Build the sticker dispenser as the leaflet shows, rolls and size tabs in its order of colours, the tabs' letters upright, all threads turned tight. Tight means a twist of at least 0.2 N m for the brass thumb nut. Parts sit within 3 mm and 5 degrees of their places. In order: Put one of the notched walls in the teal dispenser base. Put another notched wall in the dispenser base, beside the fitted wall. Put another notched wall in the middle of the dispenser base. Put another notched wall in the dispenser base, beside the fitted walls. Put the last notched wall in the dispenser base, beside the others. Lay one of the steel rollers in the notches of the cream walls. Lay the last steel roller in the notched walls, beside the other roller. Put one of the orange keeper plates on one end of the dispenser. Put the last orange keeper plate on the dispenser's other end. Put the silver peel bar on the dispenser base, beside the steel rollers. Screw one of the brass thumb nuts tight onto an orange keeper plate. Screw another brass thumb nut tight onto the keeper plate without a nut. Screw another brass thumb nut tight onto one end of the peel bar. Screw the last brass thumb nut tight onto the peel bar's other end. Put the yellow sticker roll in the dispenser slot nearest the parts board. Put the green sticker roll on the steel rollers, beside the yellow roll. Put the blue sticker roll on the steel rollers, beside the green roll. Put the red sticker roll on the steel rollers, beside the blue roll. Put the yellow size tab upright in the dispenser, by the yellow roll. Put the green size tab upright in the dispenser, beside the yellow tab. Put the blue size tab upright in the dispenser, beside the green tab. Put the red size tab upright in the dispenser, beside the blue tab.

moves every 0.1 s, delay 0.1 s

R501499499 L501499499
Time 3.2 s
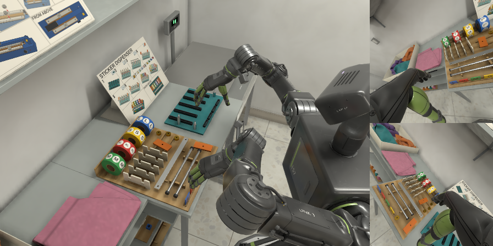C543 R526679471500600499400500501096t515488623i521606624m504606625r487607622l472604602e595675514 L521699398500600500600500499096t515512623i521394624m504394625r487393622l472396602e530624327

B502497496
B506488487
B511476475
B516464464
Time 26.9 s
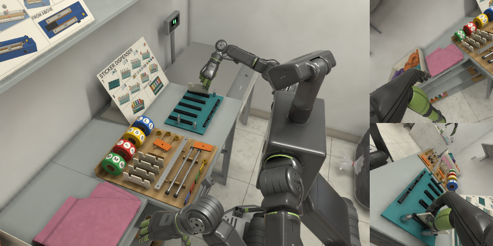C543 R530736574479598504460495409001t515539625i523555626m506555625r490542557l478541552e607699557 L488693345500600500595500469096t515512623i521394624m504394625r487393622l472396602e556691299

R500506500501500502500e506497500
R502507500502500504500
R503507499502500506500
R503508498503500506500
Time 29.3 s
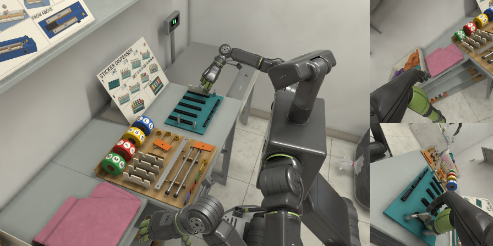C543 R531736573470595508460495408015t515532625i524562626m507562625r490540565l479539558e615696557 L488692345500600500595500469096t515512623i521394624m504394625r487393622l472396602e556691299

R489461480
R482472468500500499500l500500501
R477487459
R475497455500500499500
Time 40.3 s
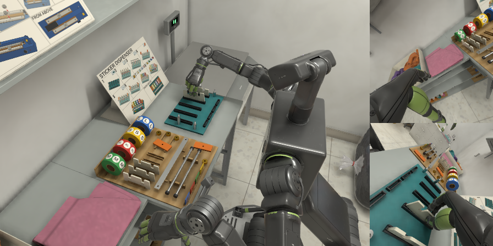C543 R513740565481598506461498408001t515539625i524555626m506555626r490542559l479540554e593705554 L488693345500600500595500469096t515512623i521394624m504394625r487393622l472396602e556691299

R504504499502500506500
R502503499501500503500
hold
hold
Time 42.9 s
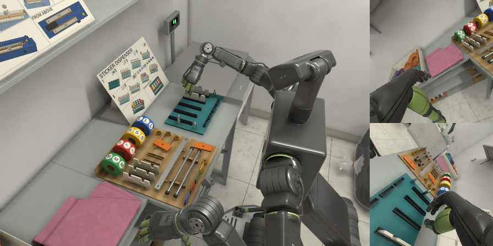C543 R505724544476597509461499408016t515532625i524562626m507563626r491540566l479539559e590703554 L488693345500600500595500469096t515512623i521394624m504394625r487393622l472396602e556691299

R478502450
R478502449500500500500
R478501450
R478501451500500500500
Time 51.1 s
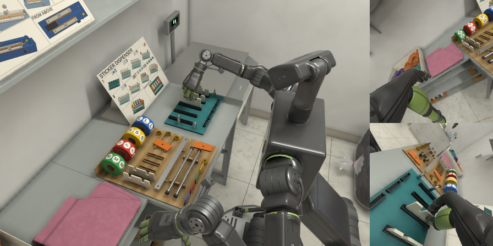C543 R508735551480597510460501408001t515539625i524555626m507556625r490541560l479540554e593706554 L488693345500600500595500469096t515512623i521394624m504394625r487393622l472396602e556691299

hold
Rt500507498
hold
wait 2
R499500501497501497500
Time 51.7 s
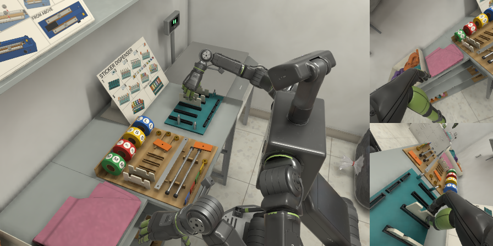C543 R508735551480597510460501408001t515539625i524555626m507556625r490541560l479540554e593706554 L488693345500600500595500469096t515512623i521394624m504394625r487393622l472396602e556691299

R498500502494501494500
R497500503493501493500
R497500503494501494500
R499502502497501497500
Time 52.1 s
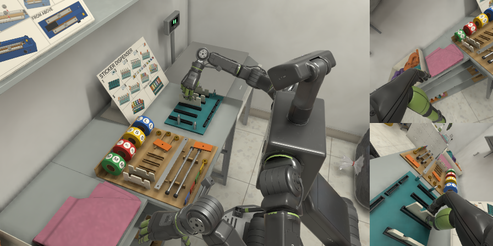C543 R507735552489599501458496409001t515539625i524555626m507556625r490541560l479540554e587706553 L488693345500600500595500469096t515512623i521394624m504394625r487393622l472396602e556691299

R500504500
R500506500
R500506501
R500505501501500501500
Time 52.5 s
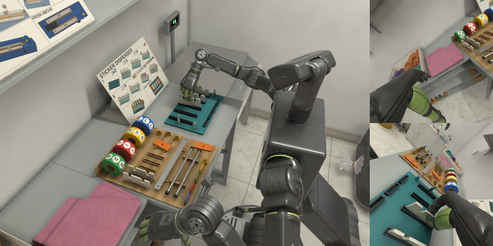C543 R507738552490599501458496409001t515539625i524555626m507556625r490541560l479540554e587707553 L488693345500600500595500469096t515512623i521394624m504394625r487393622l472396602e556691299

R501505500501500503500
R503505499502500505500
R504506499503500507500
R503504499503500506500
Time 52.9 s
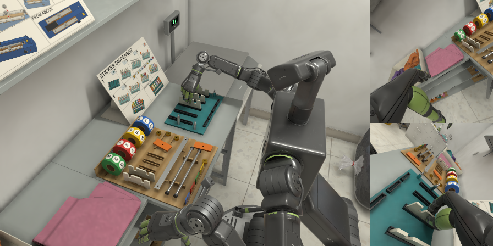C543 R508740551483598503459496409001t515539625i524555626m507556625r490541560l479540554e592708553 L488693345500600500595500469096t515512623i521394624m504394625r487393622l472396602e556691299

R501503500e507498502
hold
R500500500
hold
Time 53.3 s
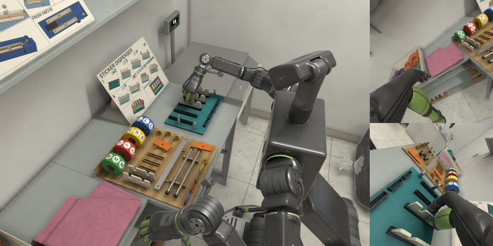C543 R508741551480598505459496409001t515539625i524555626m507556625r490541560l479540554e594707553 L488693345500600500595500469096t515512623i521394624m504394625r487393622l472396602e556691299

hold
Rt500504499i500498499m500499500
Rt500499500i500499500m500499500
Rt500498500i500502500m500502500
Rt500496500i500504500m500504500
Rt500493499i500510500m500508499r500500502l500500501
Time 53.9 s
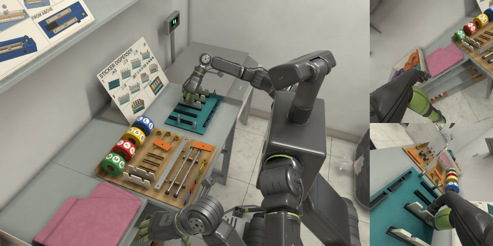C543 R508741551481598505459496409004t515537625i524556626m507557626r490541560l479540554e594708553 L488693345500600500595500469096t515512623i521394624m504394625r487393622l472396602e556691299

Ri500506500m500505500l500500502
Rt500497499i500502499m500501500r500501503
Rr500500502l500500502
R500493500t501500500i500500499m499500500r500500502
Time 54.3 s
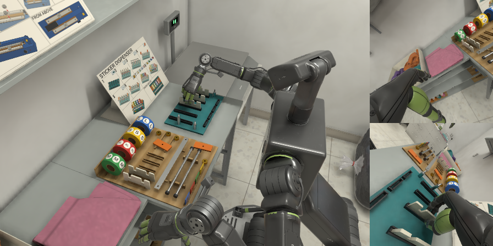C543 R508741551481598505459496409015t515532624i524562626m507562625r490542562l478540556e594708553 L488693345500600500595500469096t515512623i521394624m504394625r487393622l472396602e556691299

R500482499m500501500r500500502l500500502
R498473492r500500502
R492467480
R486472468r500499501l500499501
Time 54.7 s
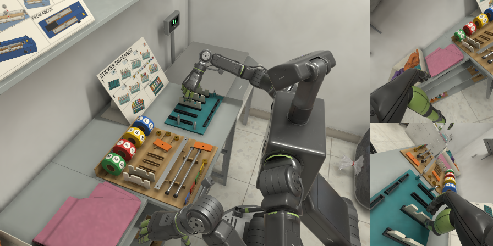C543 R507733549481598505458496409016t515531624i524562625m506562625r490542565l478540558e591705554 L488693345500600500595500469096t515512623i521394624m504394625r487393622l472396602e556691299

R482486458500499500500
R480497453501499500500r500499501
R479499451l501500501
R479499451
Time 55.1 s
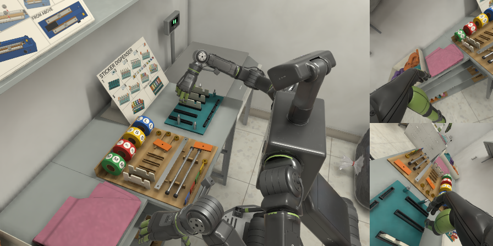C543 R499727530481598506459498409016t515531624i524563625m507563625r490540566l478539559e581708551 L488693345500600500595500469096t515512623i521394624m504394625r487393622l472396602e556691299

R479500452500500501500
R479500453
R479500452501500501500
R480499453
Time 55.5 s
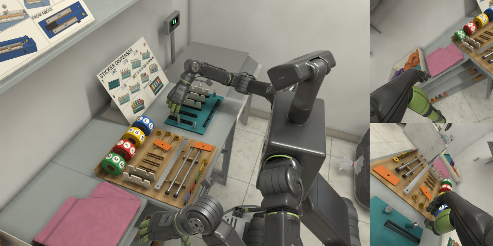C543 R489728509480598507459498409016t515531624i524563625m507563625r490540566l479539560e569711544 L488693345500600500595500469096t515512623i521394624m504394625r487393622l472396602e556691299

R480500453
R480500453500499500500
R479499452501499500500
R480499453
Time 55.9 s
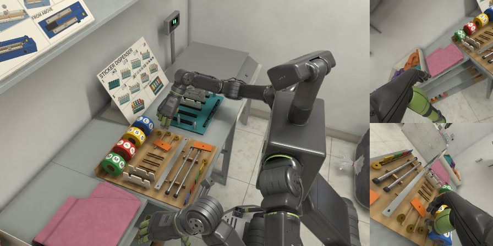C543 R478728485480598509460500408016t515531624i524563625m507563625r490540566l479539560e554712533 L488693345500600500595500469096t515512623i521394624m504394625r487393622l472396602e556691299

R480500452
R480500452500500501500
R480500453501500501500
R480499454
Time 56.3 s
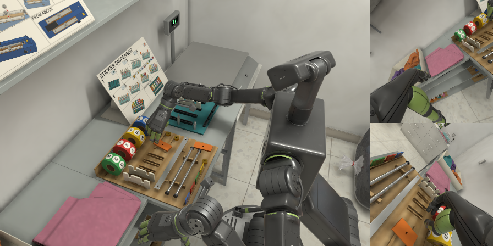C543 R469728466480597510460501408016t515531624i524563625m507563625r490540566l479539560e542710519 L488693345500600500595500469096t515512623i521394624m504394625r487393622l472396602e556691299

R480499453
R480502453501500501500
R481507456
R486513467
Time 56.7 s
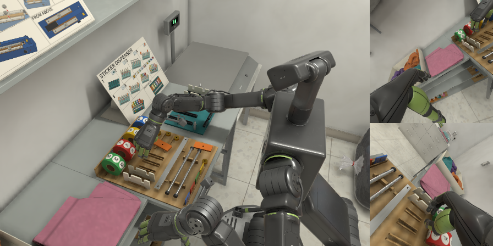C543 R459729445479597512460503409016t515531624i524563625m507563625r490540566l479539560e532706502 L488693345500600500595500469096t515512623i521394624m504394625r487393622l472396602e556691299

R493517483
R498515495
hold
hold
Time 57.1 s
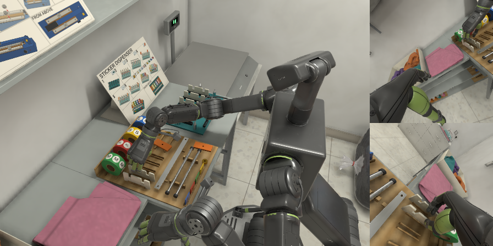C543 R456736438479597512460502409016t515531624i524563625m507563625r490540566l479539560e532708497 L488693345500600500595500469096t515512623i521394624m504394625r487393622l472396602e556691299

hold
R501500501
hold
hold
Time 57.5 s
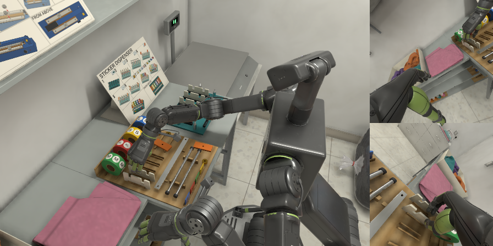C543 R456736438478597512460502408016t515531624i524563625m507563625r490540566l479539560e532708498 L488693345500600500595500469096t515512623i521394624m504394625r487393622l472396602e556691299

R502499502
hold
hold
hold
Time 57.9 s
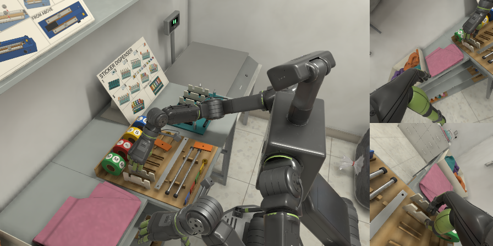C543 R456736438478597512460502409016t515531624i524563625m507563625r490540566l479539560e532708498 L488693345500600500595500469096t515512623i521394624m504394625r487393622l472396602e556691299

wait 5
R502505501500499500500
R502511501
R501513501
R501510501
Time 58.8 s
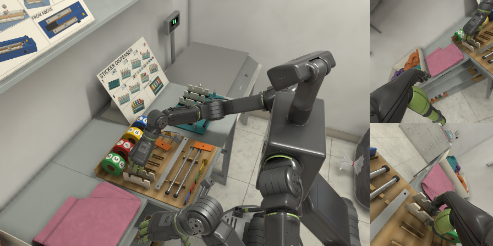C543 R457740438478597512461502408016t515531624i524563625m507563625r490540566l479539560e533710498 L488693345500600500595500469096t515512623i521394624m504394625r487393622l472396602e556691299

R501505501
hold
hold
Rt500504500i500497500m500495500
hold
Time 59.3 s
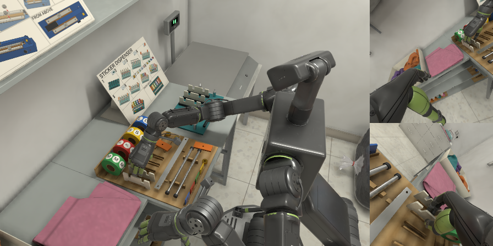C543 R457742438478597512461502408016t515531624i524562625m507562625r490540566l479539560e533711498 L488693345500600500595500469096t515512623i521394624m504394625r487393622l472396602e556691299

Rt500504500i500496500m500495500
Rt500504500i500496500m500494500
Ri500496500m500495500
Rt499504500i500496500m500494499
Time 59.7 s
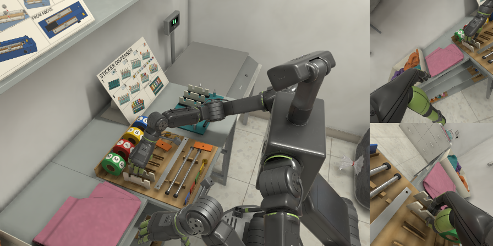C543 R457742438478597512461502408005t516536624i524558625m507555626r490540566l479539560e533711498 L488693345500600500595500469096t515512623i521394624m504394625r487393622l472396602e556691299

Rt499499500i500496500m500499499
Ri500496500
Ri500495500
Rt501507498i499500499m499497499l500500499
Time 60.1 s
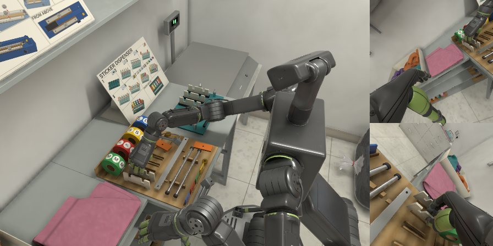C543 R457742438478597512461502408004t515535625i524553625m507554625r490540566l479539560e533711498 L488693345500600500595500469096t515512623i521394624m504394625r487393622l472396602e556691299

R501498501t501510498i499500499m499496499r500500497l500500497
R501488501t501509498
R503476504t501507498i500498499r500500497
R509471516t500506498r500500497l500500498
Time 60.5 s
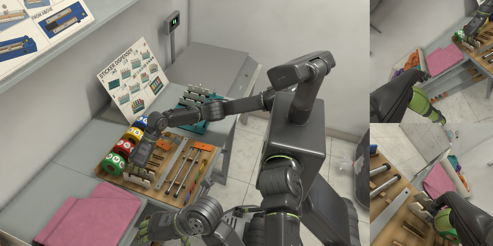C543 R457737439478597512461502408001t515538624i524555625m506553626r490540563l479539557e532709499 L488693345500600500595500469096t515512623i521394624m504394625r487393622l472396602e556691299

R515472530l500501498
R519480541
R522490547i499497499m500496498r500501498l500501498
R523494549e521503539
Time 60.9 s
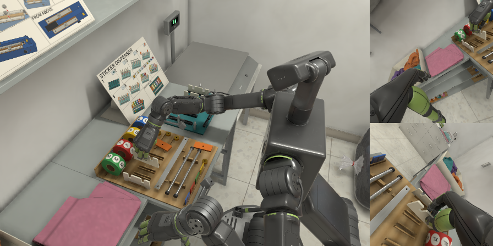C543 R464728455478597512460502408001t515538624i524555625m506553626r490540560l478540555e538709513 L488693345500600500595500469096t515512623i521394624m504394625r487393622l472396602e556691299

R523494549
R523494549
R523494548 L501499500
R522494548
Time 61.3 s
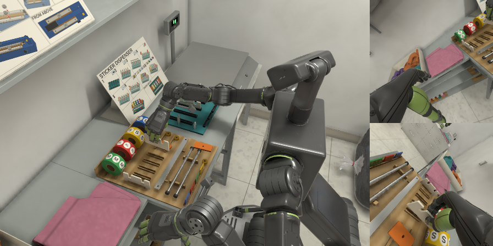C543 R474726476478597511460502408001t515538624i524555625m506553625r490541559l478541554e549710528 L488693345500600500595500469096t515512623i521394624m504394625r487393622l472396602e556691299

R522495549
R522494549500500500500
R522494549
R522494549
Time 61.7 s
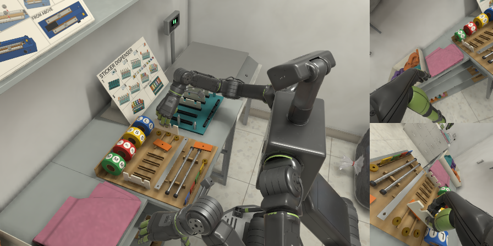C543 R483724495478597511460502408001t515538624i524555625m506553625r490541559l478541554e562709541 L488693345500600500595500469096t515512623i521394624m504394625r487393622l472396602e556691299

R522494548
R522494549
R522495549
R522497548
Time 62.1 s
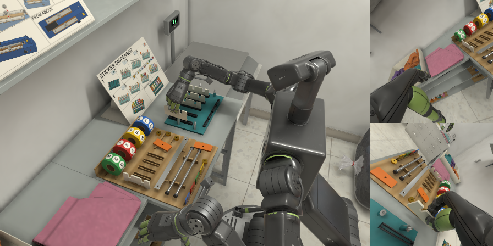C543 R494721519479597511461501408001t515538624i524555625m506553625r490541559l478541554e575706549 L488693345500600500595500469096t515512623i521394624m504394625r487393622l472396602e556691299

R521502547500501500500
R517517539
R513531529
R507531516501500499500
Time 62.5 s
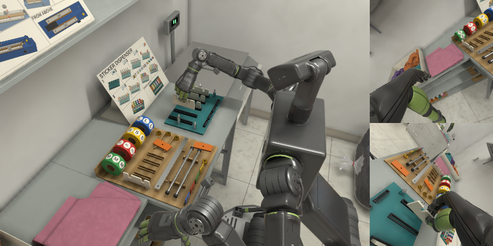C543 R501726535479597510460501408001t515538624i524555625m506553625r490541559l478541554e587706553 L488693345500600500595500469096t515512623i521394624m504394625r487393622l472396602e556691299

R502523506
R500512501
R500503500
Rt499505499m500495498r499501499
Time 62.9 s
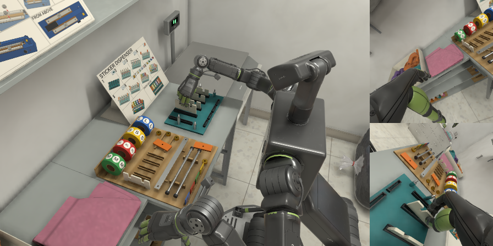C543 R502735538479597511460502408001t515538624i524555625m506553625r490541559l478541554e589708552 L488693345500600500595500469096t515512623i521394624m504394625r487393622l472396602e556691299

hold
hold
hold
R500499499
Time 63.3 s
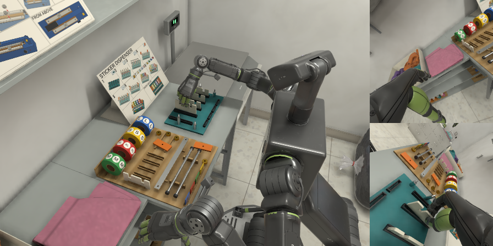C543 R502735538479597511460502408002t515537625i524554625m507552625r490542559l478541553e589708552 L488693345500600500595500469096t515512623i521394624m504394625r487393622l472396602e556691299

hold
hold
R500499500
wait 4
Rt500506498i500499500
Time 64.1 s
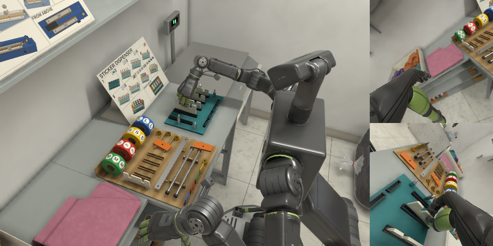C543 R502735537479597511460502408002t515537625i524554625m507552625r490542559l478541553e589708552 L488693345500600500595500469096t515512623i521394624m504394625r487393622l472396602e556691299

hold
hold
R499498500500497497500
R498496500500495494500
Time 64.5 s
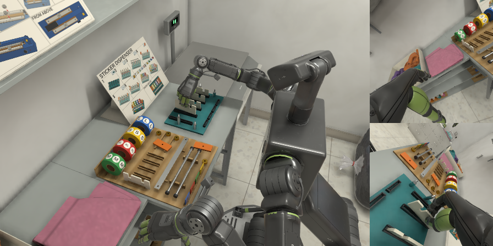C543 R502734537482598510463503407002t515537625i524555626m507552625r490542559l478541553e587708552 L488693345500600500595500469096t515512623i521394624m504394625r487393622l472396602e556691299

R498497499501495494500
R498499499501496496500
R499501500
R501503501
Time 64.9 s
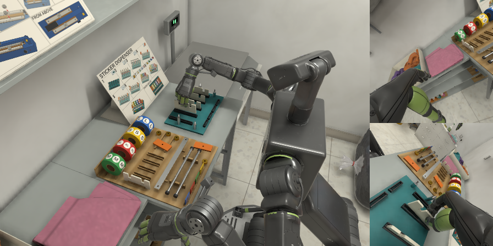C543 R501734537487599510467506406002t515537625i524555626m507552625r490542559l478541553e582707551 L488693345500600500595500469096t515512623i521394624m504394625r487393622l472396602e556691299

R501504501
R500504500
R500504500
R500505501
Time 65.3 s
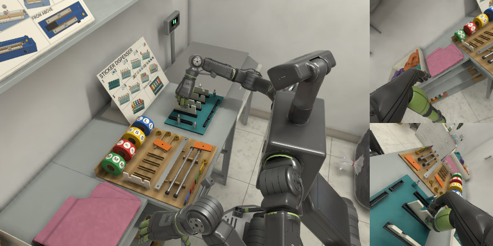C543 R501736537487599510467505406002t515537625i524555626m507552625r490542559l478541553e582708551 L488693345500600500595500469096t515512623i521394624m504394625r487393622l472396602e556691299

R500505501500500501500
R500506500501500503500
R503508499502500505500
R505509499503500506500
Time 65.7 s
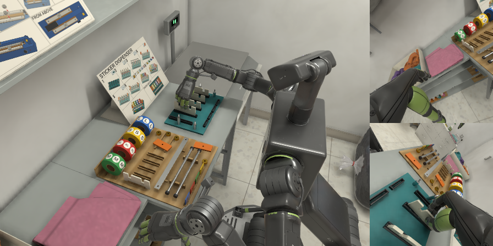C543 R501739537481597513467506406002t514537625i524555625m507552625r490542559l478541553e585709551 L488693345500600500595500469096t515512623i521394624m504394625r487393622l472396602e556691299

R504507499502500505500
R502505500501500503500
hold
hold
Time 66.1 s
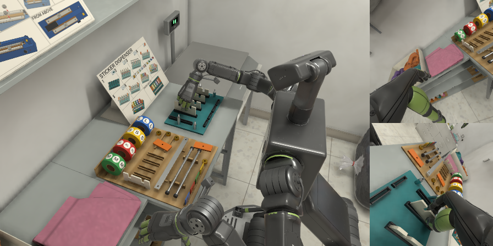C543 R502740537477596514467506406002t514537625i524555625m507552625r490542559l478541553e589710551 L488693345500600500595500469096t515512623i521394624m504394625r487393622l472396602e556691299

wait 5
Rt502506498i499497499m499497498
R501500500
R501497500e500495502
R501493500500498500500
R501492500500496501500
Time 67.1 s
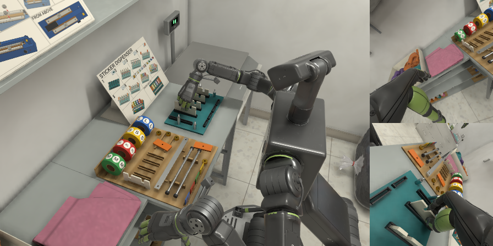C543 R502739537477596514467506406002t515537624i523555625m506552625r490542559l478541553e589708552 L488693345500600500595500469096t515512623i521394624m504394625r487393622l472396602e556691299

R502494500500495501500
hold
hold
hold
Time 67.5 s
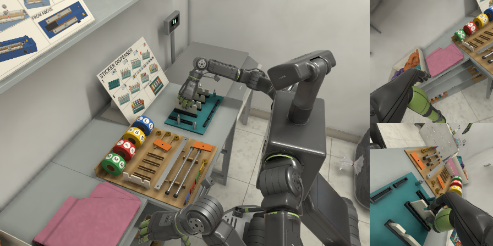C543 R502738537476596513472506404002t515537624i523555625m506552625r490542559l478541553e588708552 L488693345500600500595500469096t515512623i521394624m504394625r487393622l472396602e556691299

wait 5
R499500501498500497500
R498500501496499493500
R498500501497499493500
R498501500498500494500
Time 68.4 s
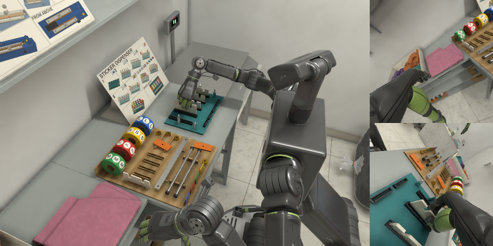C543 R502738537483598509473504404002t515537624i523555625m506552625r490542559l478541553e584708551 L488693345500600500595500469096t515512623i521394624m504394625r487393622l472396602e556691299

R499502500
R500504500
R500505501500500500500
R500505501
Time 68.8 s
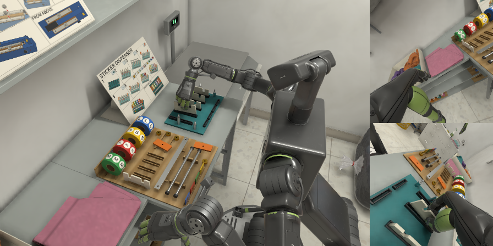C543 R502739537486599508473504404002t515537624i523555625m506552625r490542559l478541553e582708550 L488693345500600500595500469096t515512623i521394624m504394625r487393622l472396602e556691299

R500504501501500502500
R501505500502500504500
R503505499502500506500
R503505499502500507500
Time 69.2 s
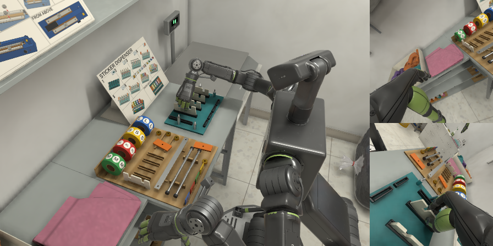C543 R502742537481598510473505404002t515537624i523555625m506552625r490542559l478541553e586710551 L488693345500600500595500469096t515512623i521394624m504394625r487393622l472396602e556691299

R503504500502500505500
R502502500
R500501500
hold
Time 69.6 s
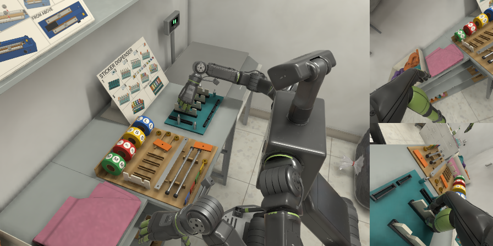C543 R502743537476596512473505404002t515537624i523555625m506552624r490542559l478541553e589710551 L488693345500600500595500469096t515512623i521394624m504394625r487393622l472396602e556691299

hold
Rt500504499m500498499
Rt500502500i500499500m500499500
Rt500499500i500501500m500501500
Rt500497500i500503500m500503500
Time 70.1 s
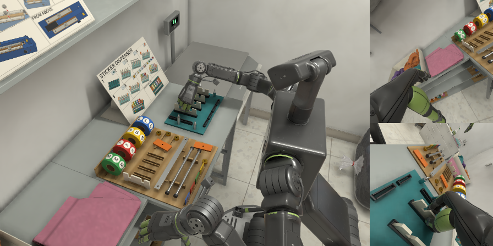C543 R502743537476596512473505404003t515536625i524555626m506552625r490542559l478541553e588710551 L488693345500600500595500469096t515512623i521394624m504394625r487393622l472396602e556691299

Rt500495500i500506500m500505500
Ri500505500
Rt500499500i500504500m500505500r500500502l500500502
Rm500504501r500500503l500500503
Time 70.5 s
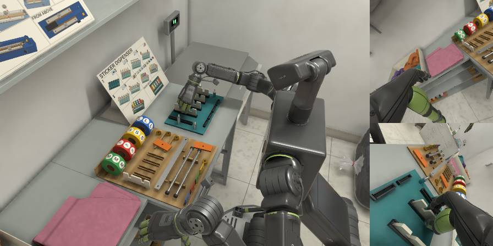C543 R502744537476596512473505404013t515532625i524561625m506558625r490542560l478541554e588710551 L488693345500600500595500469096t515512623i521394624m504394625r487393622l472396602e556691299

R501497500t500500499i500502500m500504501r500500504
R501488500t500499500r500500502
R501476500m500502500r500500502l500500502
R500465496r500500502
